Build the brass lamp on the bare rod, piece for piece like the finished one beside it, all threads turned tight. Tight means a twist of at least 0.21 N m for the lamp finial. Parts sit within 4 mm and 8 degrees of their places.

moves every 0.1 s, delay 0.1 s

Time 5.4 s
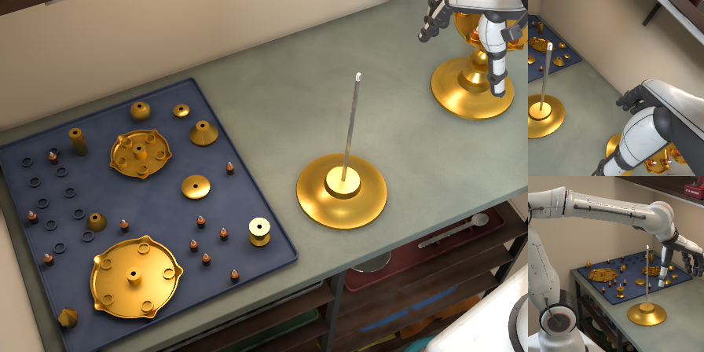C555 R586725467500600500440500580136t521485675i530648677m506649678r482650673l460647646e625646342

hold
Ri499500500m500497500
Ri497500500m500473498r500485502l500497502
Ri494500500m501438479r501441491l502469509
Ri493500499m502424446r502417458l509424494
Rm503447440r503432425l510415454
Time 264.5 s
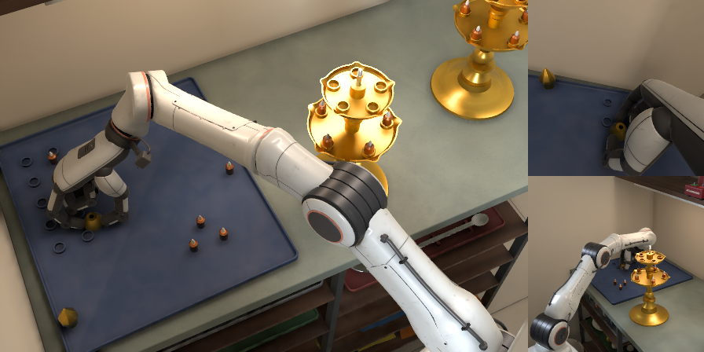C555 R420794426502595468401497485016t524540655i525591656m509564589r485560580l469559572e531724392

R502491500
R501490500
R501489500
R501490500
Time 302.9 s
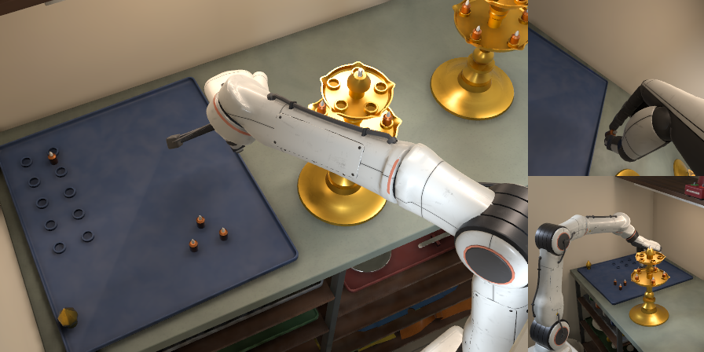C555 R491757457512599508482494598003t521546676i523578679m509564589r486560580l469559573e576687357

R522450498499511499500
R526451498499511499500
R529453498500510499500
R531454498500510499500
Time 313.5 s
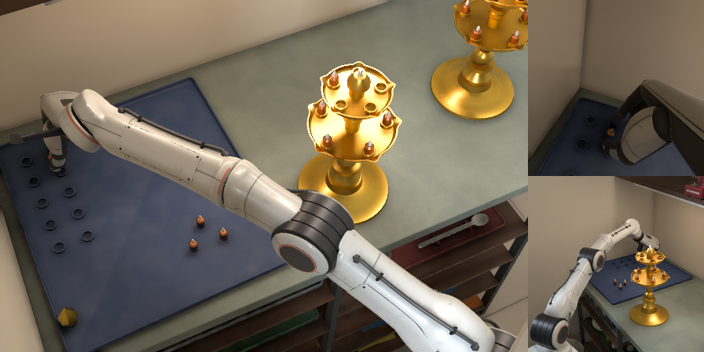C555 R397789465471596495470495595018t521538677i522593678m509561605r486557594l470556585e520734385

Rt500506500i500495500
Rt500507500i500495500
Rt500507499i500495500
Rt500508499i500495500
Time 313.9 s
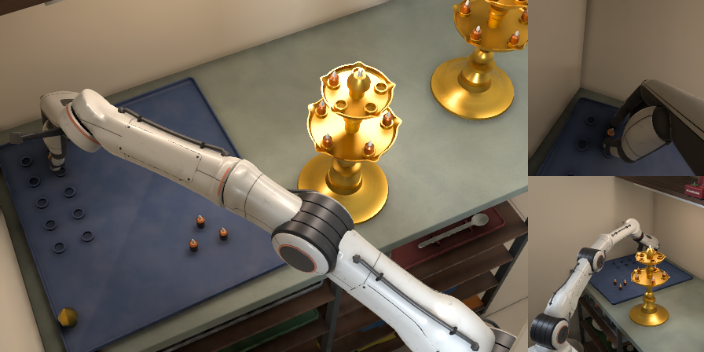C555 R397789465471596495470496595011t521542677i522587678m509561605r486557594l470556585e520734385

Rt500508499i500495500
Rt500502499i500494500
R500504501i500494500
Ri501494500
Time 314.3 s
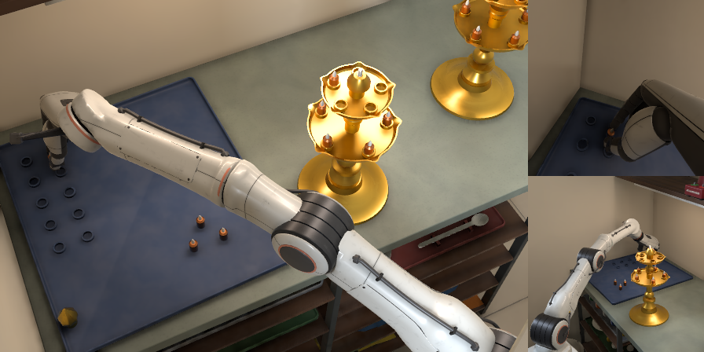C555 R397789465471596495470496595008t521542677i523581679m509561605r486557594l470556585e520734385

Ri501494500
Rt500502500i501494500
Rt501506499i501496498m500500499
Rt501508498i501495497m500500496r500501497l500500497
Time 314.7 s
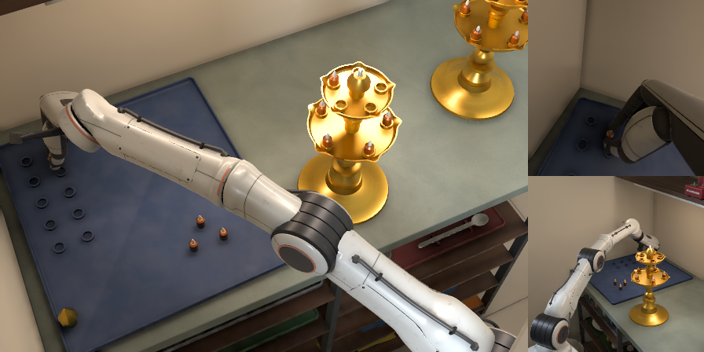C555 R397789465471596495470496595005t521542677i524575679m509561605r486557594l470556585e520734386

Rm500500495r500500496
Rm500500495r500500496l501500496
Rm500500496r500501496l501501497
Rl500501497
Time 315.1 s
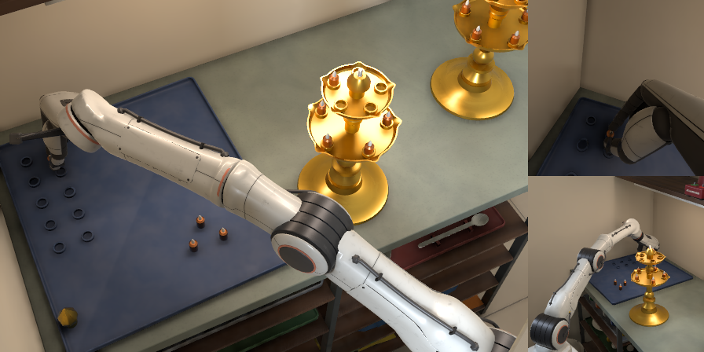C555 R397789465471596495470496595005t521542676i524575677m509562599r486557589l470556580e520734385

Rr500501498
hold
hold
R501492501
R503481500
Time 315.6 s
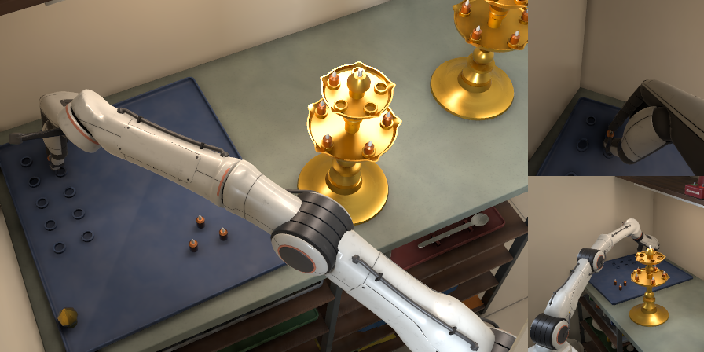C555 R397788465471596495470496595004t521543676i524576678m509562598r486558587l469557578e520735386

R510471498t501507499i501495499m500501498r500501499l501500499
R518468496m500501496r500501497l501501497
R528471494t500505499i500495498r500501497
R536476492t500504499m500500497r499501497l500501498
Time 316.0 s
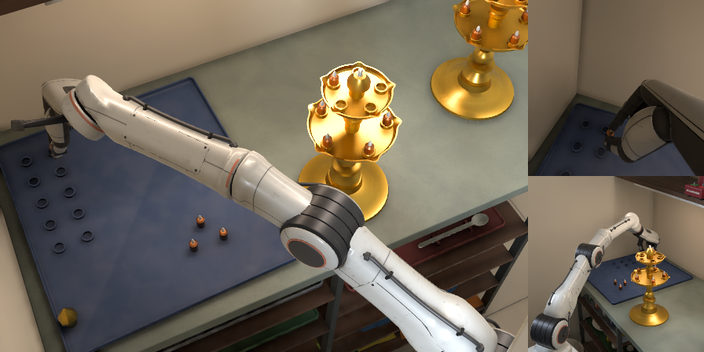C555 R406775463470595496471495595004t521544676i523577678m509563594r486559584l470558576e526722383

R542476491500499500500t500505499
R546475490t501507499i501494498m500500498r500501498l500501499
R548474489t501508498i501492498m500501497r500501497l500501498
R547475489t501509498i501491497m500501497r500501497
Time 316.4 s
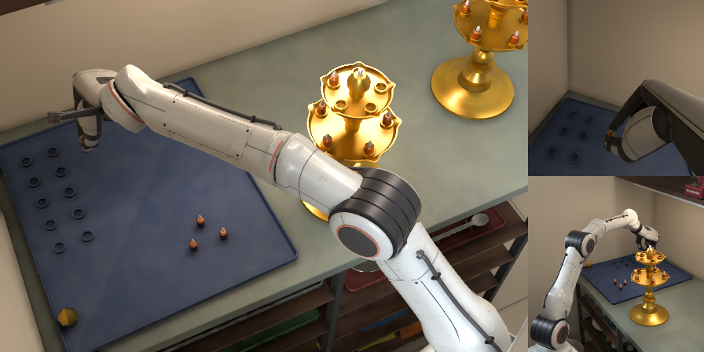C555 R425764458470595497470494595004t521545677i523576678m509564591r486560581l469559574e544703375

R548475490499499499500t501510497i502490496l500500498
R548474490t501511497i502489496m500500498r500501499
R548473490
R546475490499499498500
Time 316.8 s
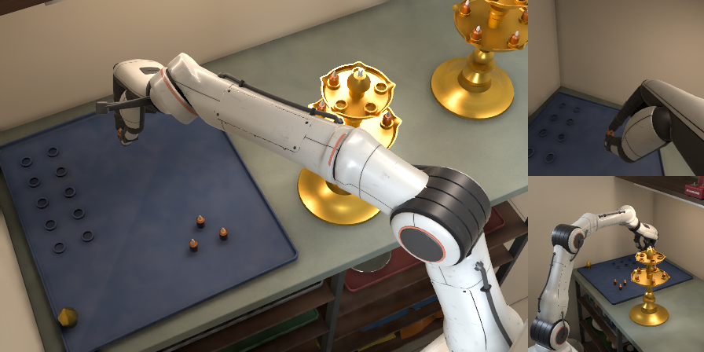C555 R445754454469595496469494595004t521545676i523576678m509564589r486561580l468559572e561692366

R547475490
R548474490
R547473489499499499500
R546474490
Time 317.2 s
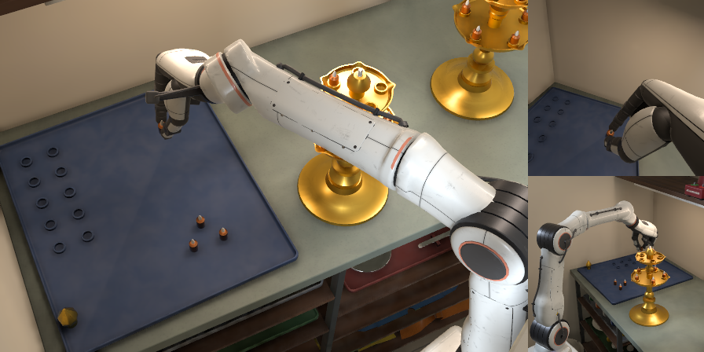C555 R466742449469595496468494595004t521545676i523576678m509564589r486561580l468559572e578686356

R547475490
R546474490500499498500
R546474490
R547474490499499499500
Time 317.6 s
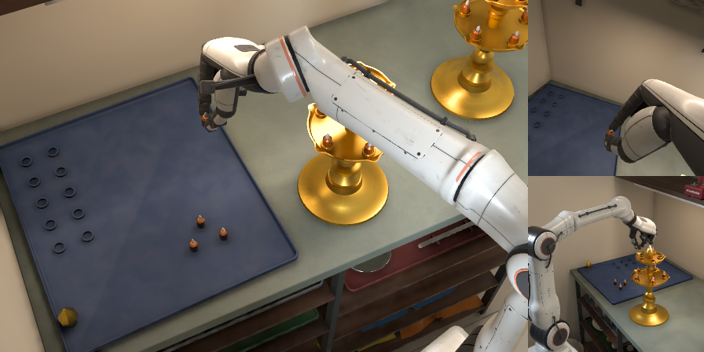C555 R484733445470595496468494594004t521545676i523576678m509564589r486561580l468559572e591685345

R546474490
R547473490499499499500
R546474490
R547474490499499498500
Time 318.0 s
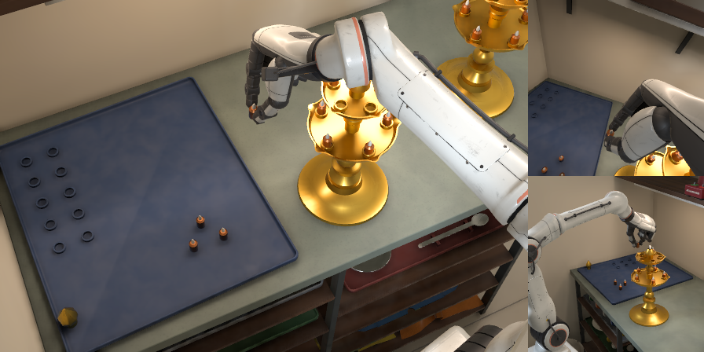C555 R506721440469595495467494594004t521545676i523576678m509564589r486561580l468559572e600687333

R546474491
R547473491
R547475494500498499500
R548476497
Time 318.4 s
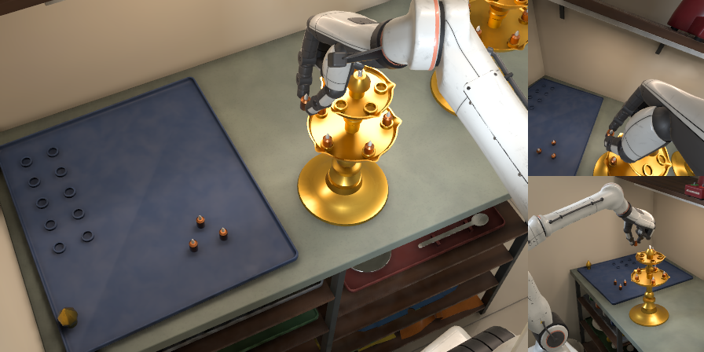C555 R524711437470595495466494594004t521545676i523576678m509564589r486561580l468559572e601689322

R548478502499499498500
R546482508
R541488516
R534494523499499499500
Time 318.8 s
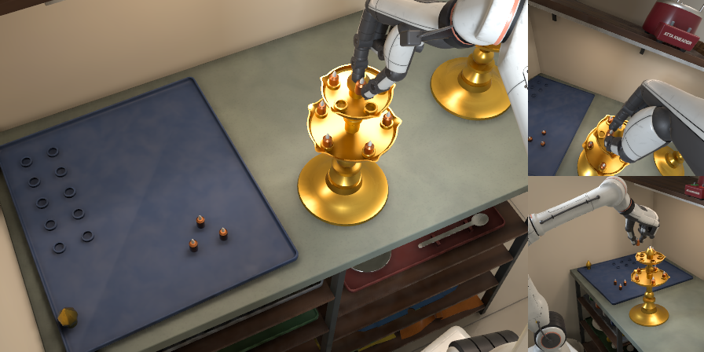C555 R544704439470595495465494593004t521545676i523576678m509564589r486561580l468559572e593689320

R527501529
R523505531
R517511526500499499500
R509515518
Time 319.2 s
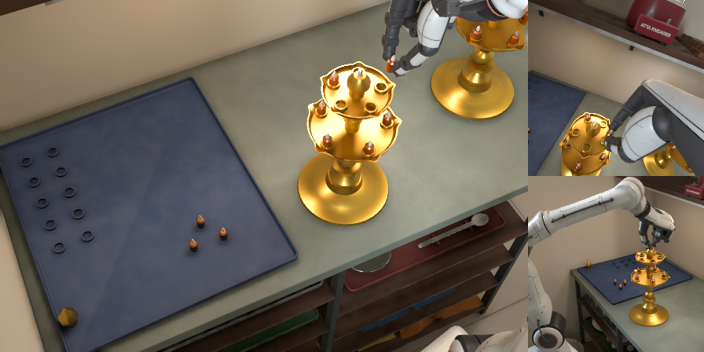C555 R554706451471595494463495593004t521545676i523576678m509564589r486561580l468559572e589687331

R502519509
R497520502
R496513498
R499504499
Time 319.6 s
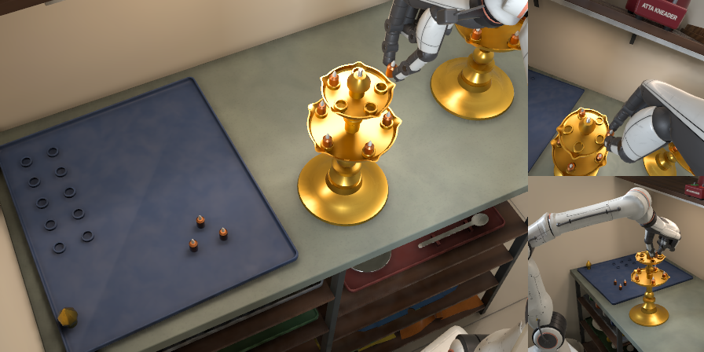C555 R554714453471596494463495593004t521545676i523576678m509564589r486561580l468559572e589687330

Rt501510498i501491497r499501499l501501500
Rt501506498i501495498
Rt501504499i501496499m500500501r499500500l501500501
R497502497m500500502r500499501
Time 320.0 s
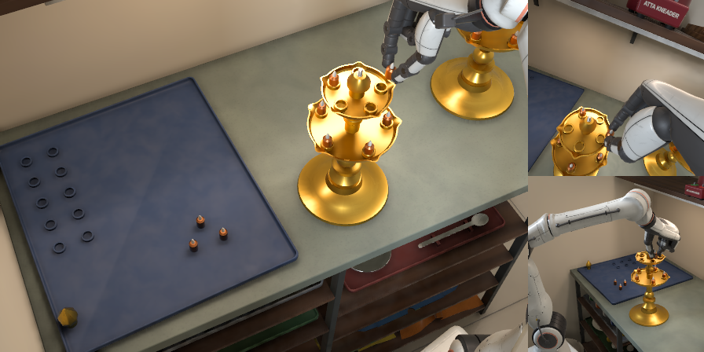C555 R554714454471596494463495593005t521544676i524577678m509564589r485561580l469560572e589687330

R493505494m500499502r500499502l501499502
R492507494m500499502
R494506496
R497505498
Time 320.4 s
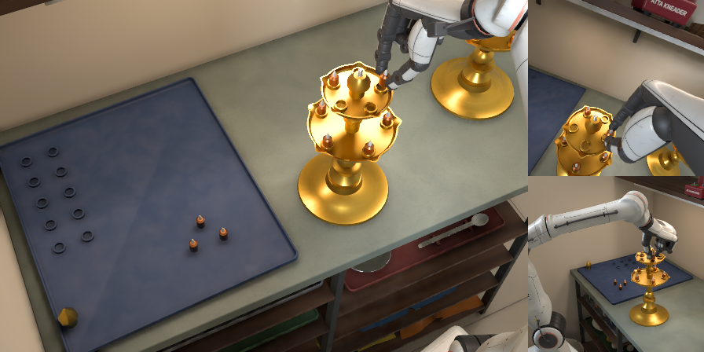C555 R551717451471596494463495593004t521544676i524577678m509563592r485560582l469559574e590687327

R500503499
hold
R501500500
R501500501
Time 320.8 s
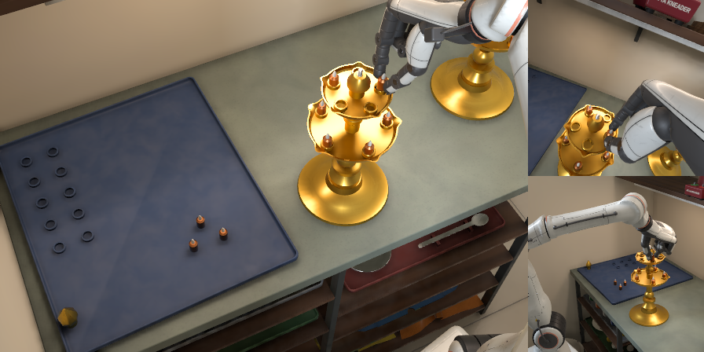C555 R551717451471596494463495593004t521544676i524577678m509563592r485560582l469559574e590687327

R500500502
R499500501
R498501500
R499500499
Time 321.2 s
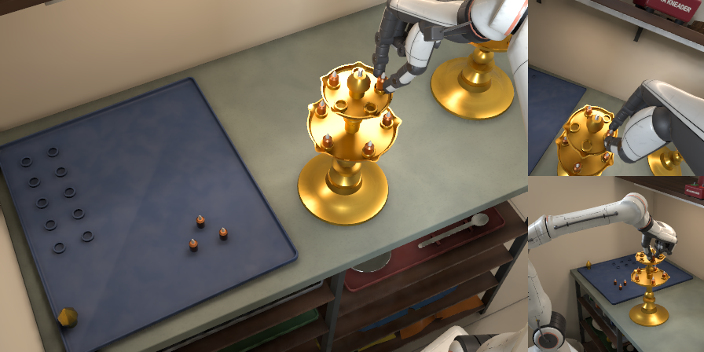C555 R551718452471596494463495593004t521544676i524577678m509563592r485560582l469559574e590687327

R500500498
hold
R501501499
R502501500
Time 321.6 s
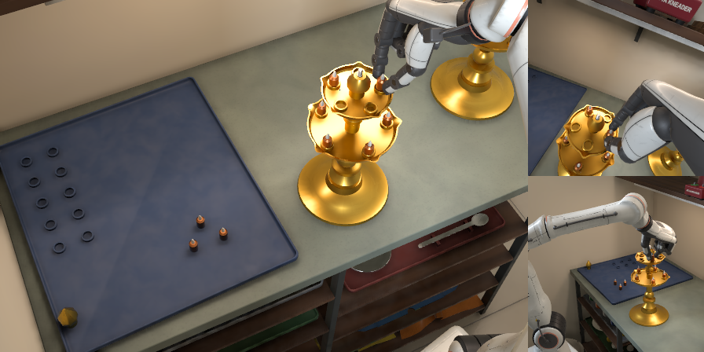C555 R551718451471596494463495593004t521544676i524577678m509563592r485560582l469559574e590687327

R502501501
hold
R500500502
R499500501
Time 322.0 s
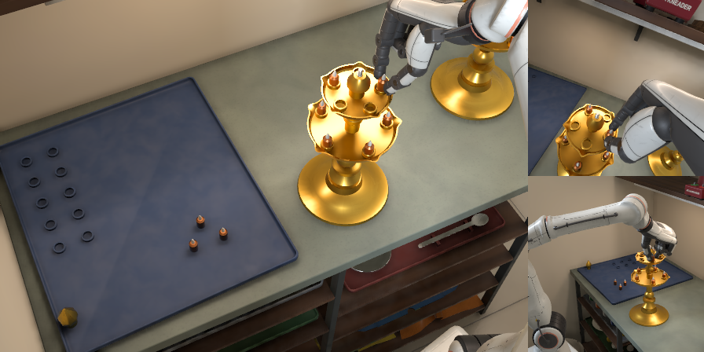C555 R551718452471596494463495593004t521544676i524577678m509563592r485560582l469559574e590687327

R498500500
R498500499
R499500498
R501501498
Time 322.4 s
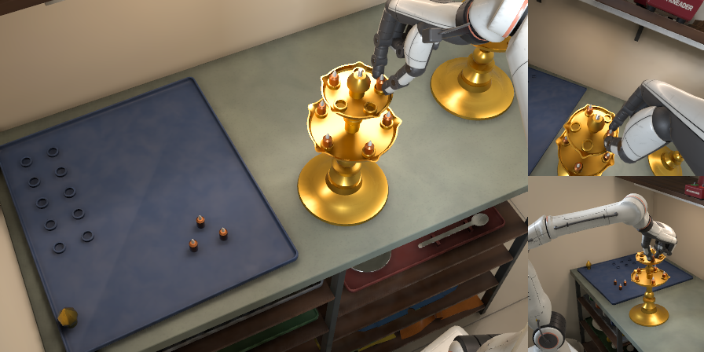C555 R551718451471596494463495593004t521544676i524577678m509563592r485560582l469559574e590687327

R502501500
R501501501
hold
hold
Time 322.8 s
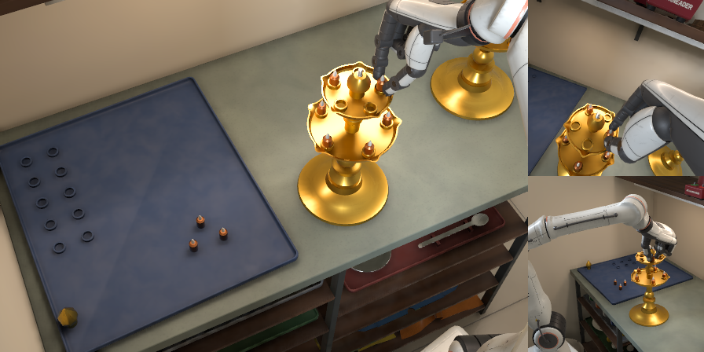C555 R551719451471596494463495593004t521544676i524577678m509563592r485560582l469559574e590687327

Rt500503499i500497499
R500500500t500501500i500499500
Rt500499500i500501500
Rt500498500i500501500
Rt500497500i500502500
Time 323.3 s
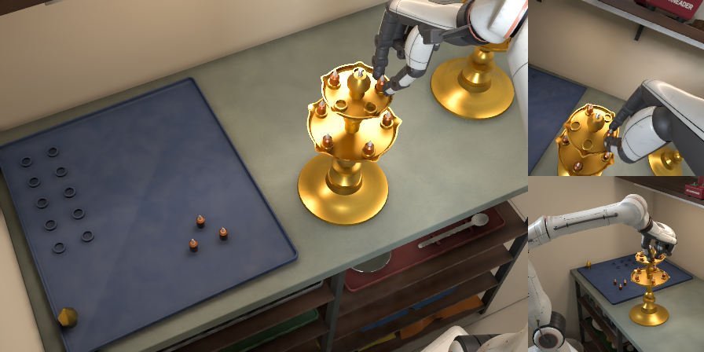C555 R551719451471596494463495593006t521543676i523578679m509563592r485560582l469559574e590687327

Rt500497500i500503500
Rt500496500
hold
Rt500497500
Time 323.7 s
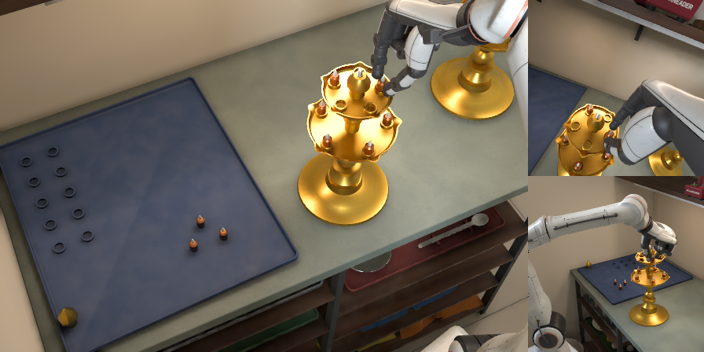C555 R551719452471596494463495593010t521541676i524580678m509563592r485560582l469559574e590687327

hold
R500495500t500494501i499507500m500500503r500499502l500499502
R500485500t500488501i498516500l500500504
R500473499t500492501m500496506r501496506l501498507
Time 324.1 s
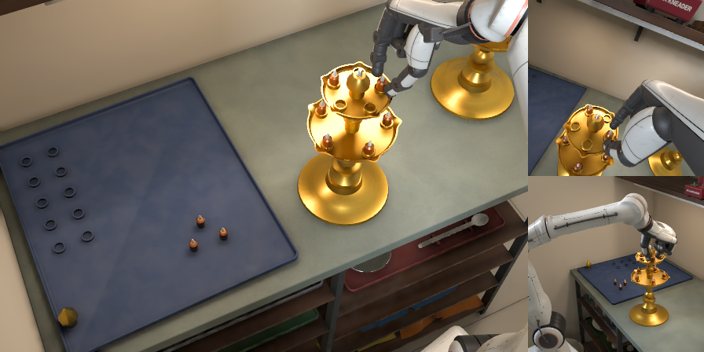C555 R551716451471596494463495593020t521534677i523588678m509563595r485560584l469558576e590687327

R501460500500499500500t500498500m500497506r500497506
R500452500500498500500t500504500m500499506r500499504l500500502
R499449500500496500500t500505500r500500503l500500502
R495449499500494500500t500505500m500500503r500500503
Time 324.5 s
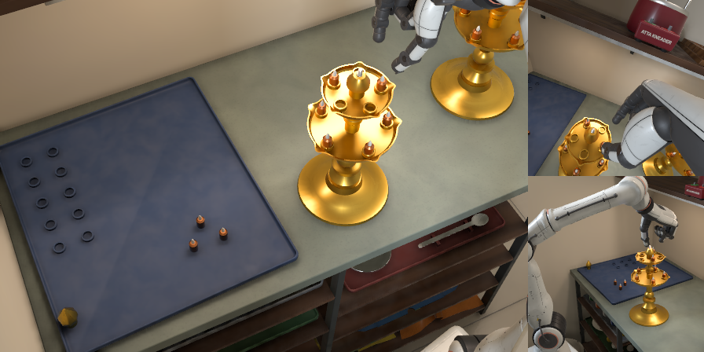C555 R551693451472596493460495591023t521534677i522597679m509560602r486557590l469557582e590686335

R488456497499494500500m500501503r500500503
R478462493499494501500r500500503l501499502
R466471489500494501500m500501502
R458478486500493501500m499501502
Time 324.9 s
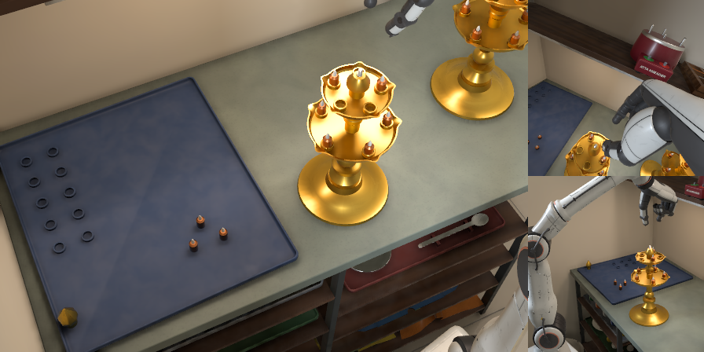C555 R541679448472596491453495588021t521536677i522597679m509561604r486557593l470556584e589685347

R453486485500493501500
R450492485500494501500
R448496484500494501500
R448498483500493501500
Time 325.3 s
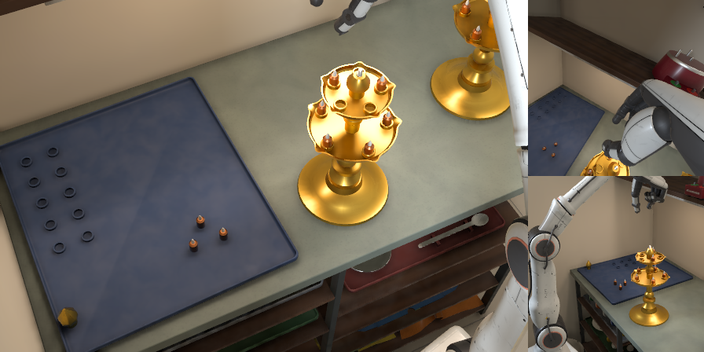C555 R520675441474596488444495583022t521536677i522597679m508562605r486557594l470555584e587685352

R449500483500493501500
R449501483500493501500
R450503484500494502500
R450507484499494502500
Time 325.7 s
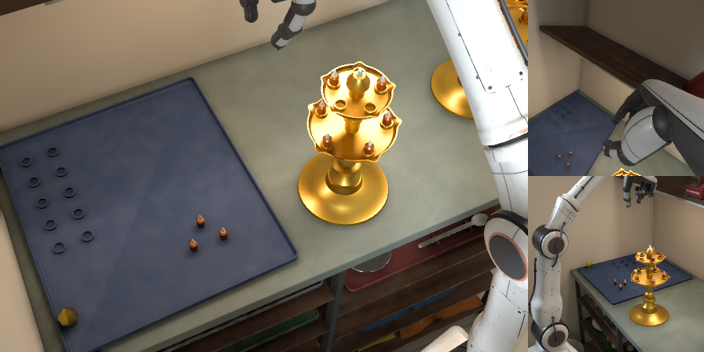C555 R494676433476596485435495576022t521536677i522597679m508562605r486557594l470555584e582686357

R453515485500494501500
R458525487500493501500
R466534489500493502500
R475543492500494502500
